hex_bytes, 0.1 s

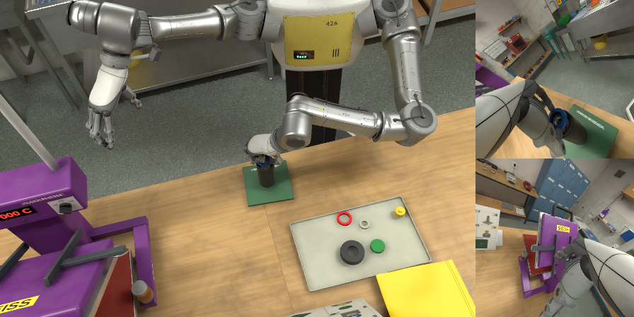R -364 817 655, 0 100 0, -54 0 -84, 104, tips 9 -10 133, 25 112 135, 7 113 135, -11 113 131. L -60 1174 762, 0 100 0, 95 0 -30, 25, tips 15 -21 122, 17 -77 123, 7 -48 69, -11 -46 62. Camera 1321, -10 83 55, 99 12 0

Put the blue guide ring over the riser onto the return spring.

801800800800800800000800800800800800800800800800800800800800806812800800800E75800800800800800800800800800800800800
